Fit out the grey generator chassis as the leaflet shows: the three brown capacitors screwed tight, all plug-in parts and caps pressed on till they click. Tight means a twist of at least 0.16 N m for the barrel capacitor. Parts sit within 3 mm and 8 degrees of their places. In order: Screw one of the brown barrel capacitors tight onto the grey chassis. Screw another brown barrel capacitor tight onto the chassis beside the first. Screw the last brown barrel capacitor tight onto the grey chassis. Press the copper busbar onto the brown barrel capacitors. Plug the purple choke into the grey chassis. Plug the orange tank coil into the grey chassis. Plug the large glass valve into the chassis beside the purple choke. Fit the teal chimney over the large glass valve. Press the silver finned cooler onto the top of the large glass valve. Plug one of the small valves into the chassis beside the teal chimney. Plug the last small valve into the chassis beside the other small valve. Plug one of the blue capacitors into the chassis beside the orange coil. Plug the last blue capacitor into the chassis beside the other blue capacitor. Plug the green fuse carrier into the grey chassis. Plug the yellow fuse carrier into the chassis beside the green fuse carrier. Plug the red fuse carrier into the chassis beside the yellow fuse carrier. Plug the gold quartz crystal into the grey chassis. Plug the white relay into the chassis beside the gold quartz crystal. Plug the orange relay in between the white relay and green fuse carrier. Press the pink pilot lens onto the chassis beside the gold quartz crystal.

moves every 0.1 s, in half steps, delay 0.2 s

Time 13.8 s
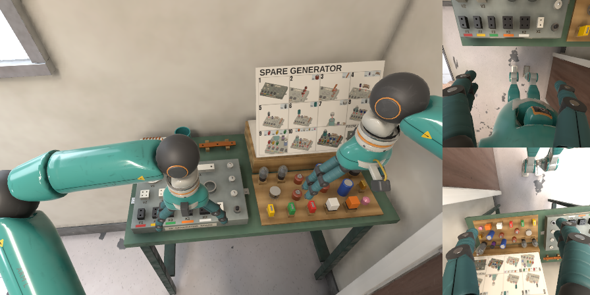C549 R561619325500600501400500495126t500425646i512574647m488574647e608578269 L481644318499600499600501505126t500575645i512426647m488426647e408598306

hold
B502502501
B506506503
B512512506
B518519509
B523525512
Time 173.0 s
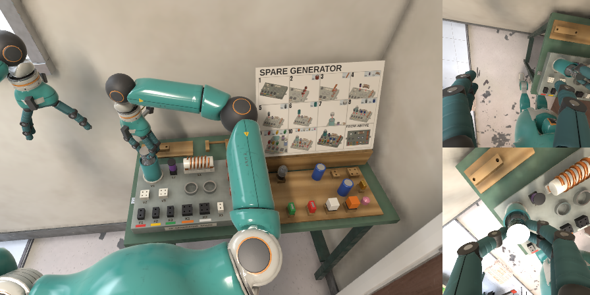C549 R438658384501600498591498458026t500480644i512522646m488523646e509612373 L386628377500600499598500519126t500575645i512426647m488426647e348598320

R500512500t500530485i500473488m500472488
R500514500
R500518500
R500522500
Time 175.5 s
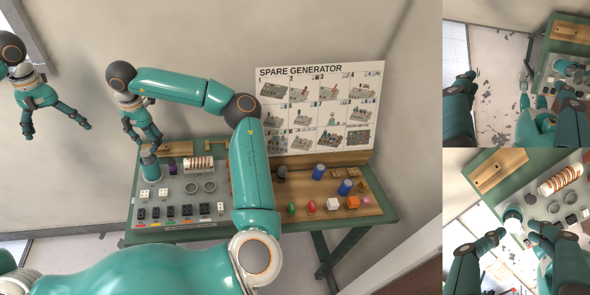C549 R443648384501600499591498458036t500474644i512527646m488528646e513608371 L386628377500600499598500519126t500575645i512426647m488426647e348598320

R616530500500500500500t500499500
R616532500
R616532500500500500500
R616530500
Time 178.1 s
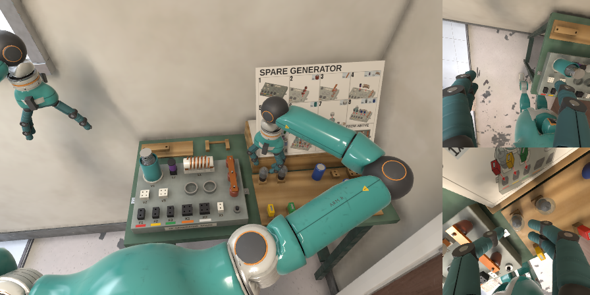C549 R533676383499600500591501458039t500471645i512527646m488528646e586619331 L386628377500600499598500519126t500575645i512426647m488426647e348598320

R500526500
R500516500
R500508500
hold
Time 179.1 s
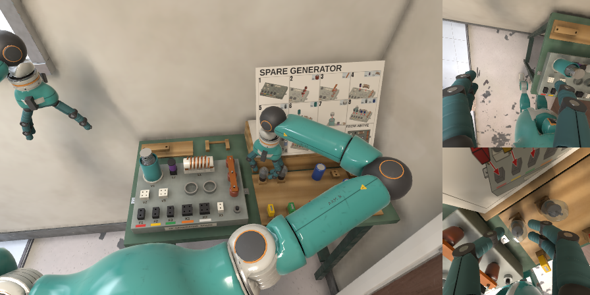C549 R533683383499600501591501458032t500475645i512524646m488524647e586619331 L386628377500600499598500519126t500575645i512426647m488426647e348598320

hold
Rt500506499i500496499m500496499
Rt500519492i500487495m500486495
Rt500530484i500478490m500477490
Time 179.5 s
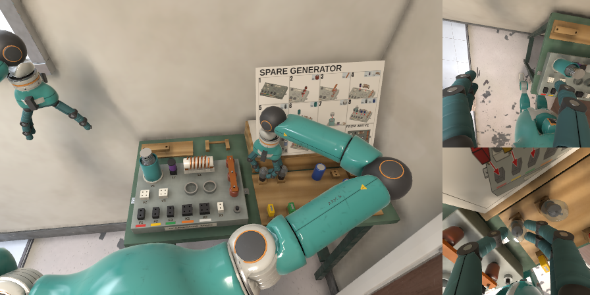C549 R533682383499600501591501458025t500478645i512520646m488521647e586619331 L386628377500600499598500519126t500575645i512426647m488426647e348598320

R500492500t500530484i500478491m500477490
R500474500t500530484i500476490m500474489
R492458498
R478446494
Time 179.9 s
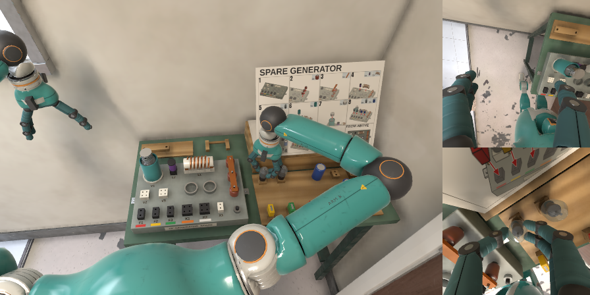C549 R533681383499600500591501458021t500482644i512519645m488520646e586619331 L386628377500600499598500519126t500575645i512426647m488426647e348598320

R458440492
R438436488
R420432484
R408430482e450476562
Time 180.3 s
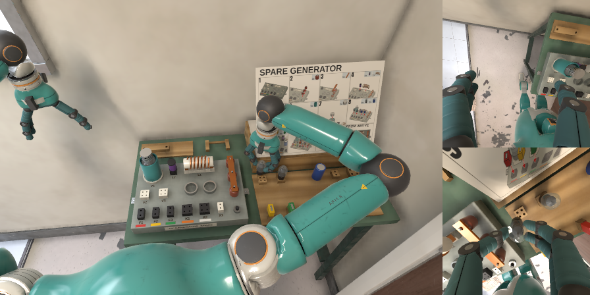C549 R528671382499600501591501458020t500482644i512519645m488520646e585618333 L386628377500600499598500519126t500575645i512426647m488426647e348598320

R396446480500502500500
R384476476
R378502476
R376512476
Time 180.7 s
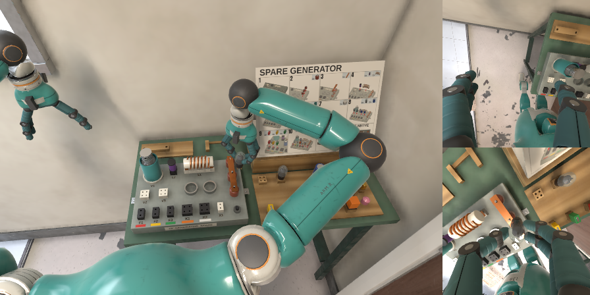C549 R509657378499600501590501457020t500482644i512519645m488520646e574614347 L386628377500600499598500519126t500575645i512426647m488426647e348598320

R376516474e400488564
R376516474e396486554
R380514474e392490546
R382514476e392496538 L500500500
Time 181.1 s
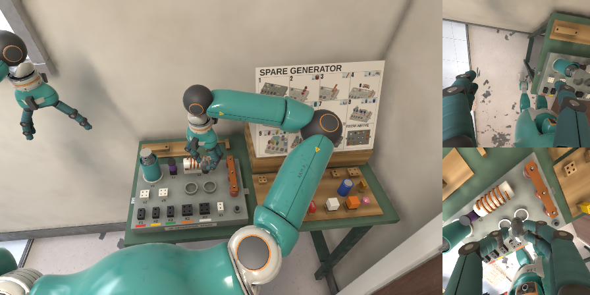C549 R478659372500600500590500457020t500482644i512519645m488520646e548611365 L386628378500600499598500519126t500575645i512426647m488426647e348598320

R390514478e394494526
R400514480
R412510482
R424510484
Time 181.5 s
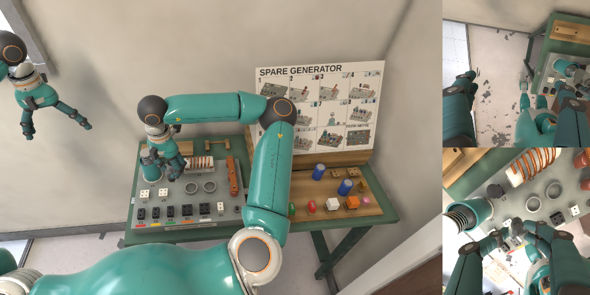C549 R453662367500600500590500457020t500482644i512519645m488520646e524610372 L386628378500600499598500519126t500575645i512426647m488426647e348598320

R438514486
R454520490
R474522496
R490522498
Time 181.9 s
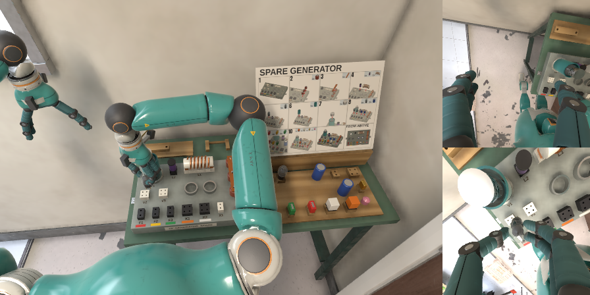C549 R438664364499600500590500457020t500482644i512519645m488520646e512610373 L386628377500600499598500519126t500575645i512426647m488426647e348598320

R498518500500500502500
hold
hold
hold
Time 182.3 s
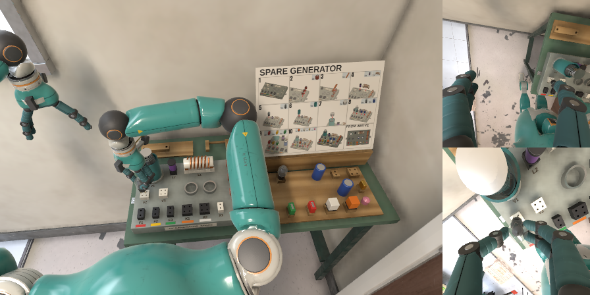C549 R435669363499600500590501457020t500482644i512519645m488520646e509613373 L386628378500600499598500519126t500575645i512426647m488426647e348598320

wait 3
R500502498500500498500
R500506498498498496500
R498510498496498496500
R498512500
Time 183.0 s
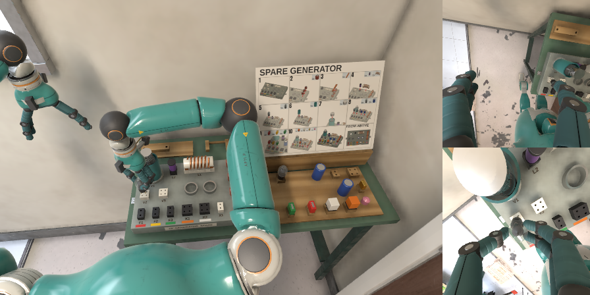C549 R435669363499600500590501457020t500482644i512519645m488520646e509613373 L386628377500600499598500519126t500575645i512426647m488426647e348598320

R500512500
R500512500
R500512500
R500516500
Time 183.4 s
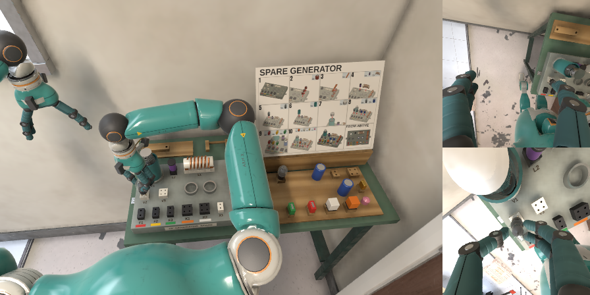C549 R435672363501600498591498458020t500482644i512519645m488520646e507614374 L386628378500600499598500519126t500575645i512426647m488426647e348598320

R500518500
R500520500
R500520500
R500522500
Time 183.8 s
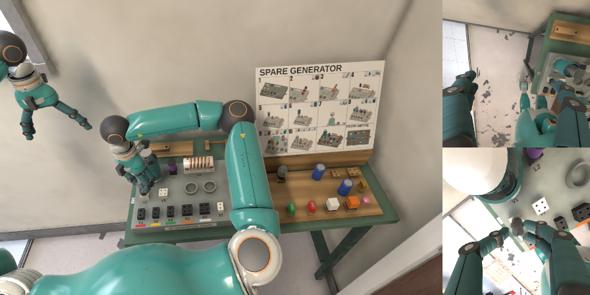C549 R435673363501600498591499458020t500482643i512519645m488520646e507615374 L386628377500600499598500519126t500575645i512426647m488426647e348598320

R500526500
R500530500
R500524500
hold
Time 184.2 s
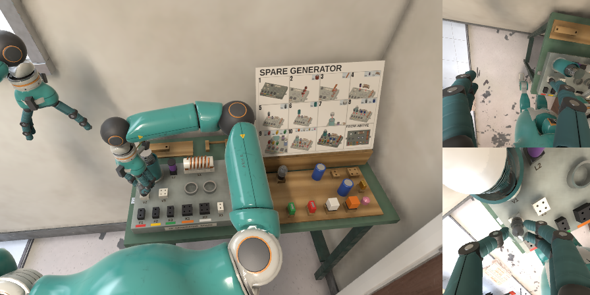C549 R434675363501600498591499458020t500482643i512519645m488520646e507616374 L386628377500600499598500519126t500575645i512426647m488426647e348598320

R500500500
hold
hold
hold
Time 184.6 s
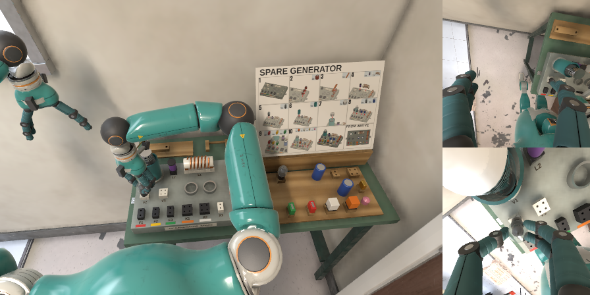C549 R434675363501600498591498458020t500482643i512519645m488520646e507616374 L386629378500600499598500519126t500575645i512426647m488426647e348598320

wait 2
Rt500517493i500486495m500485495
R500500500t500502500i500498500m500498500
Rt500499500i500501500m500501500
R500496500t500498500i500502500m500502500
R500484498t500497500i500503500m500503500
R502466498t500495500i500505500m500505500
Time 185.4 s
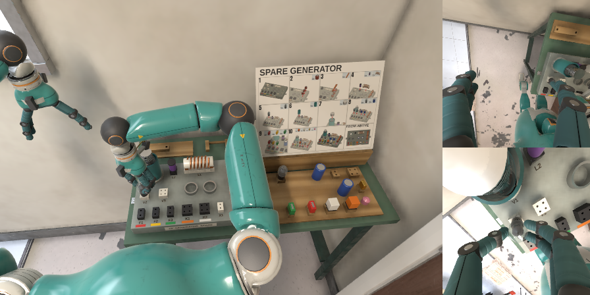C549 R435674363501600498591498458024t500480644i512521646m488522646e507616374 L386628377500600499598500519126t500575645i512426647m488426647e348598320

R506448500t500494501i500506500
R516440504t500495501i500504500
R548450510m500502500
R580468516t500498500
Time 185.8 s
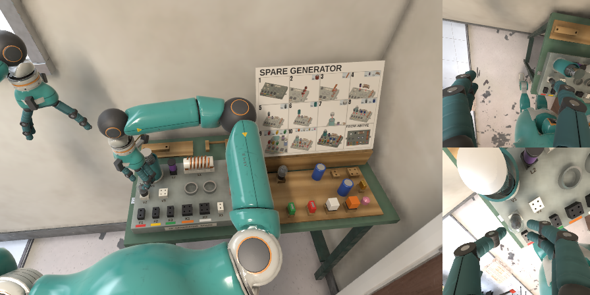C549 R436666363501600498591499458035t500474645i512526646m488526646e508613373 L386628377500600499598500519126t500575645i512426647m488426647e348598320

R606488520
R618502522t500499500e618502486
R622510522e620506476
R622510522502500500500
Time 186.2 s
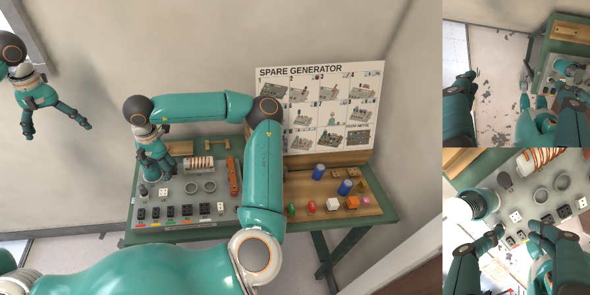C549 R458661367500600499591499458039t500472645i512527646m488528646e531610371 L386628378500600499598500519126t500575645i512426647m488426647e348598320

R622510524
R622508524
R622510522
R622510522
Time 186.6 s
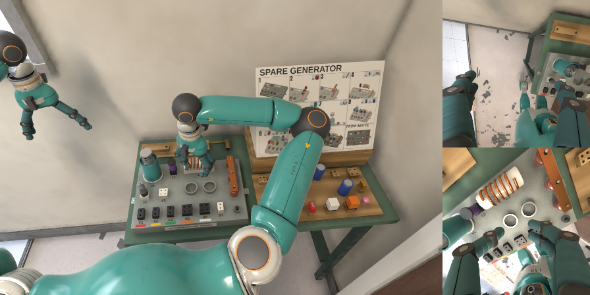C549 R485663372500600500591500458039t500472645i512527646m488528646e558614361 L386628377500600499598500519126t500575645i512426647m488426647e348598320

R622510522
R622508524500500500500
R618508524
R614510522
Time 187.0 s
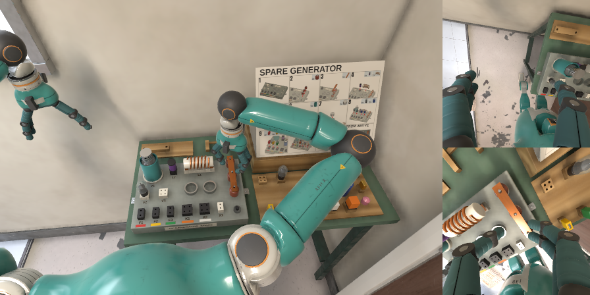C549 R508665376500600500591500458039t500472645i512527646m488528646e573617349 L386628377500600499598500519126t500575645i512426647m488426647e348598320

R602508518
R592508518
R580512516
R568516512
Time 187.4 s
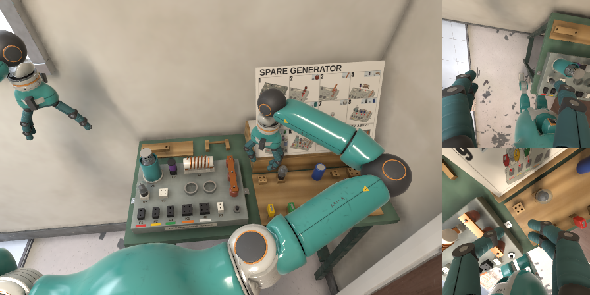C549 R533666381500600500591500458039t500472645i512527646m488528646e585618332 L386628377500600499598500519126t500575645i512426647m488426647e348598320

R552522510502500500500
R540524508
R528520506
R518516504
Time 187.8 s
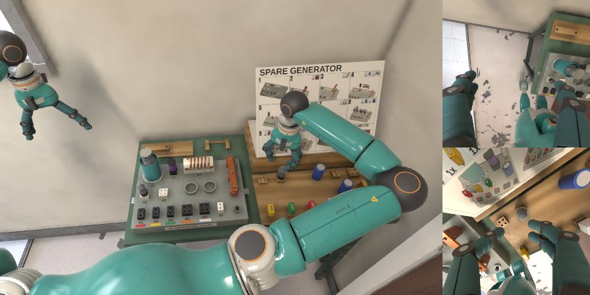C549 R547671383499600501591501458039t500472645i512527646m488528646e589617322 L386628377500600499598500519126t500575645i512426647m488426647e348598320

R508508502
hold
hold
hold
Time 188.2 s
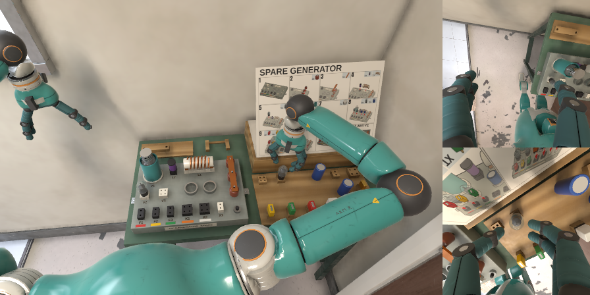C549 R550673384500600501591501458039t500472645i512527646m488528646e590617321 L386628377500600499598500519126t500575645i512426647m488426647e348598320

hold
R500500500
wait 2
R500516502
R500532502498502500500
R500538502
R500534502500500500500
R500526500
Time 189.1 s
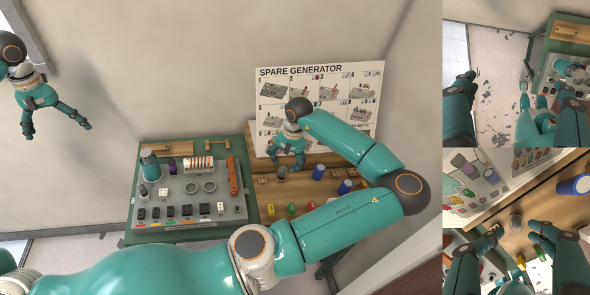C549 R550677384500600500590500457039t500472645i512527646m488528646e590618322 L386628377500600499598500519126t500575645i512426647m488426647e348598320

R498516498
hold
R500502500
hold
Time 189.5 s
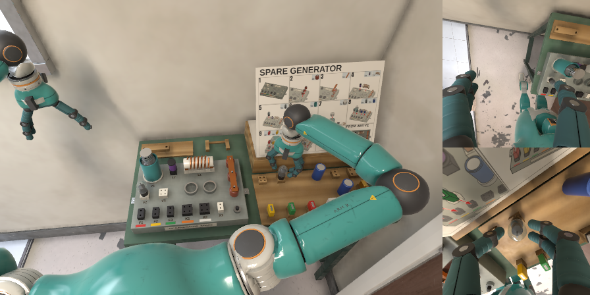C549 R550682384500600501590500457039t500472645i512527646m488528646e590618322 L386628377500600499598500519126t500575645i512426647m488426647e348598320

hold
Rt500508500i500493500m500492500
Rt500503500i500498500m500498500
Rt500513496i500490498m500489497
Rt500504500i500496500m500495500
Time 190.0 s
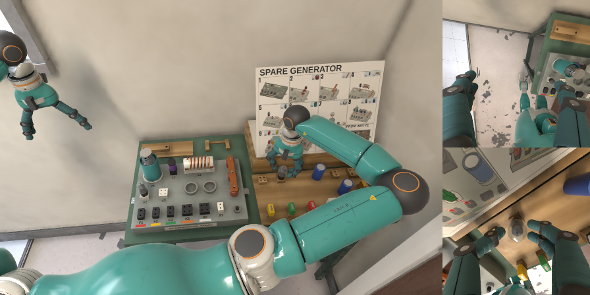C549 R550682384500600501590500457031t500476645i512524646m488524647e590618322 L386628377500600499598500519126t500575645i512426647m488426647e348598320

Ri500497501
Rt500505499i500496499m500496499
Rt500519492i500486495m500487495
Rt500530484i500477490m500478490
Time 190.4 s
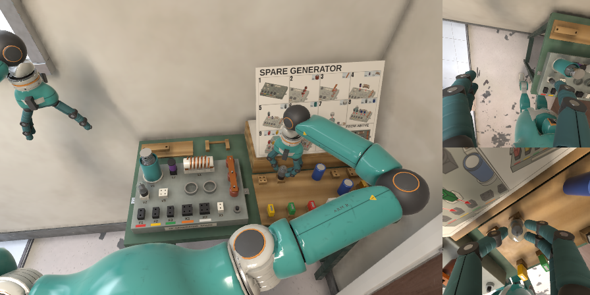C549 R550682384500600501590500457025t500479645i512521646m488520646e590618322 L386628377500600499598500519126t500575645i512426647m488426647e348598320

R500492500t500530484i500477490m500478490
R500474500t500530484i500475490m500476490
R490460498
R472452496
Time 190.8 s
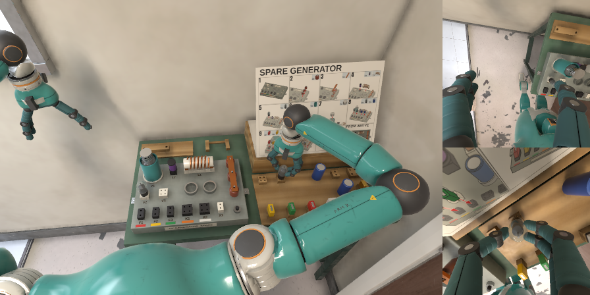C549 R550681384500600501590500457021t500482644i512520646m488519645e590618322 L386628378500600499598500519126t500575645i512426647m488426647e348598320

R448452490
R426454486
R410452482
R398450480
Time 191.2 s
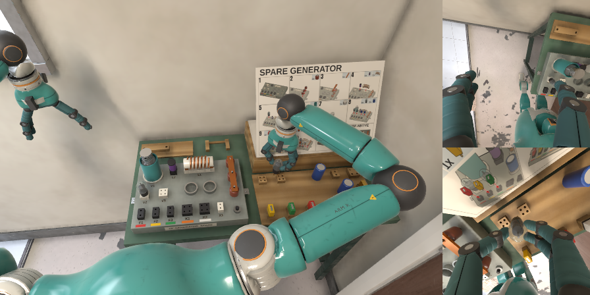C549 R542671383500600501590501457020t500482644i512520646m488519645e589618324 L386628377500600499598500519126t500575645i512426647m488426647e348598320

R390448478
R388448476e446494582
R384462476e436488582
R380486476e426492582
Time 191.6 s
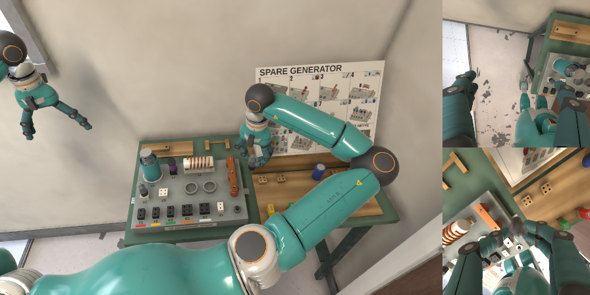C549 R516658377500600501590500457020t500482644i512520646m488519645e579618343 L386628378500600499598500519126t500575645i512426647m488426647e348598320

R378506476e416494580
R380516474
R380518474
R382520476500500502500
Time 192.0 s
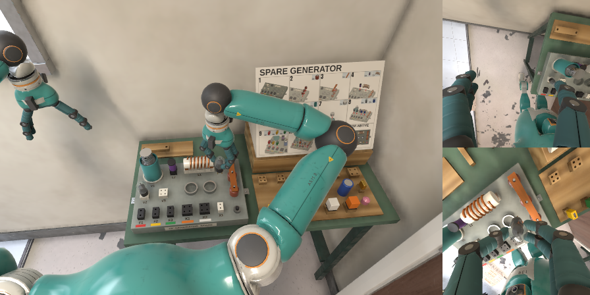C549 R493657373500600500591500457020t500482644i512520646m488519645e566616356 L386628378500600499598500519126t500575645i512426647m488426647e348598320

R392518478
R402516480e408498534
R414514482e420492522
R424512484e428496516
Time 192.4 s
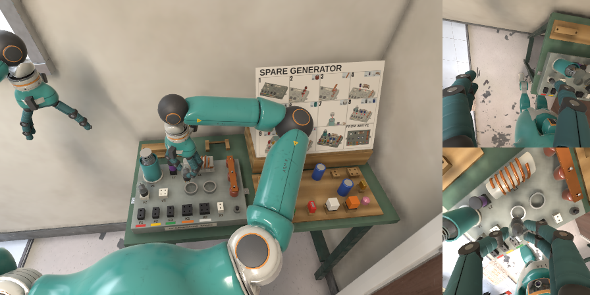C549 R465662367500600500590500457020t500482644i512520646m488519645e538617371 L386628378500600499598500519126t500575645i512426647m488426647e348597320

R440516488
R456522492
R474524494
R490524498
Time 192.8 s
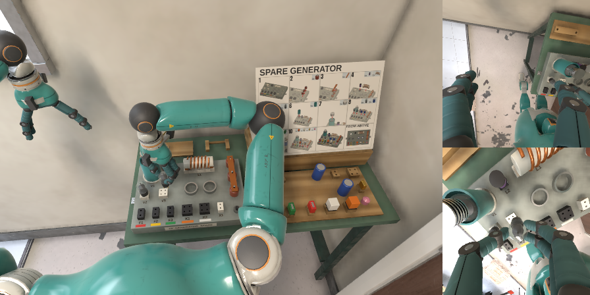C549 R452665365500600500591500458020t500482644i512520646m488519645e527616374 L386628377500600499598500519126t500575645i512426647m488426647e348598320

R498518498
hold
hold
hold
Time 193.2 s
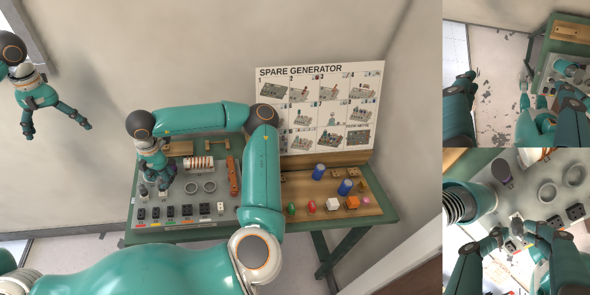C549 R450669364499600500590501457020t500482644i512520646m488519645e523619375 L386628378500600499598500519126t500575645i512426647m488426647e348598320

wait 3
R500502502
R498504504498500496500
R498508504
R498510500498500498500
R500512498
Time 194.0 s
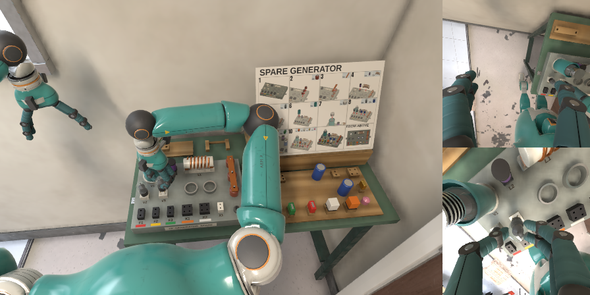C549 R450670365501600499590499457020t500482644i512520646m488519645e522619375 L386628377500600499598500519126t500575645i512426647m488426647e348598320

R500512500
R500512500
R500514500
R500516500
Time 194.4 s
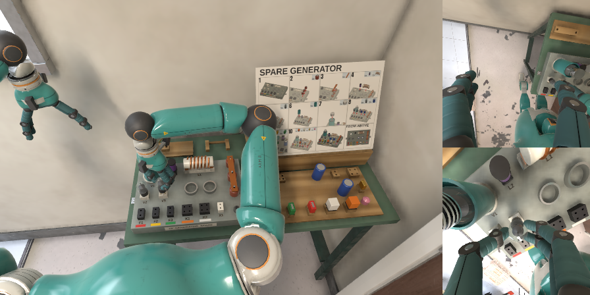C549 R450672365501600498590498457020t500482644i512520646m488519645e522620375 L386628377500600499598500519126t500575645i512426647m488426647e348598320

R500518500
R500518500
R500522500
R500524502t500528486i500474489m500475490
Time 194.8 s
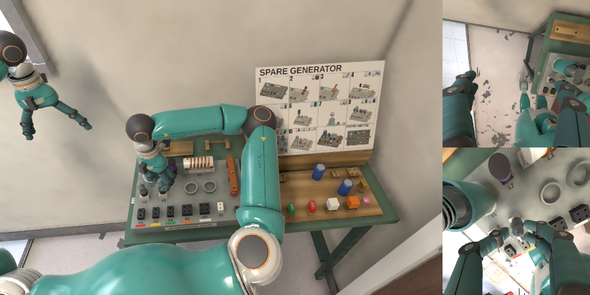C549 R450673365501600498591498458020t500482643i512520646m488519645e522621376 L386628377500600499598500519126t500575645i512426647m488426647e348598320

R500528502t500529485i500475490
R500522502
hold
R502522502
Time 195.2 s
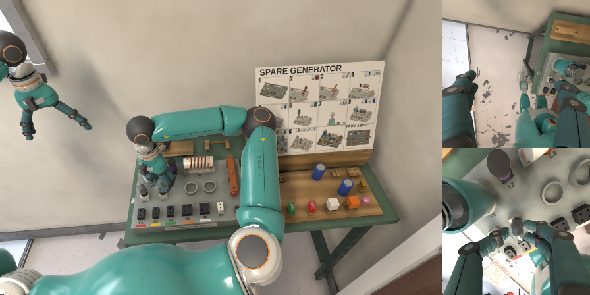C549 R449675364501600498591499458020t500482643i512520645m488519645e522622376 L386628377500600499598500519126t500575645i512426647m488426647e348598320

hold
R500500502
hold
hold
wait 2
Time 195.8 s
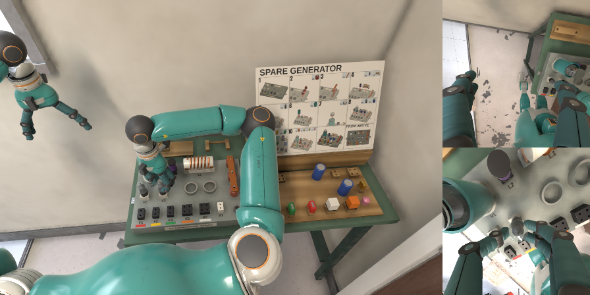C549 R449675364501600498591498458020t500482643i512520646m488519646e522622376 L386628378500600499598500519126t500575645i512426647m488426647e348598320

hold
R502502502t500521490i500482493m500482493
Rt500506498i500494499m500495499
R500500502t500499500i500501500m500501500
R500496502t500498500i500502500m500502500
R500482502t500497500i500503500m500503500
R502464500t500496500i500504500m500504500
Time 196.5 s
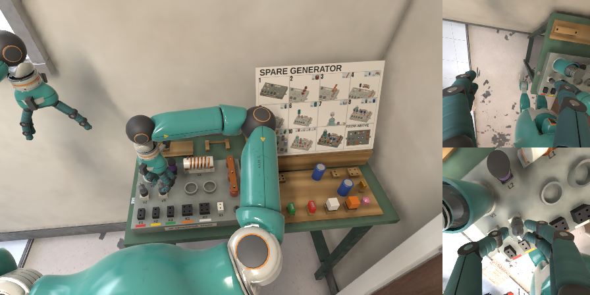C549 R450674364501600498591498458025t500480644i512522646m488522646e522622376 L386628377500600499598500519126t500575645i512426647m488426647e348598320

R510448500t500492501i500506500m500507500
R524440502
R554452510t500495501i500504500
R586472516
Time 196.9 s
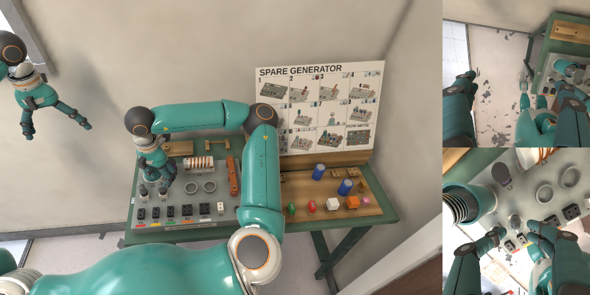C549 R451666365501600498591498458035t500474644i512526646m488527646e523618375 L386628377500600499598500519126t500575645i512426647m488426647e348598320

R610494520t500498500
R620506522t500499500e618508462
R624514522e622508448
R626514522502500500500
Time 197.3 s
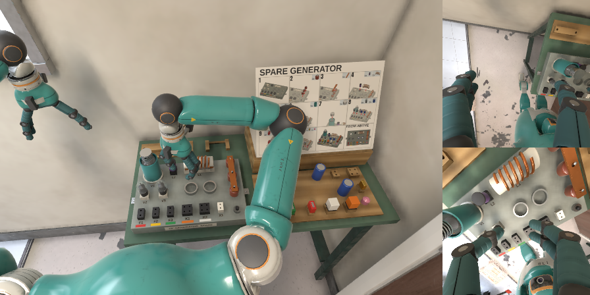C549 R474661369501600499590499457042t500470645i512529646m488529646e547617368 L386628378500600499598500519126t500575645i512426647m488426647e348598320

R626514522
R626512522
R626514522
R624514522
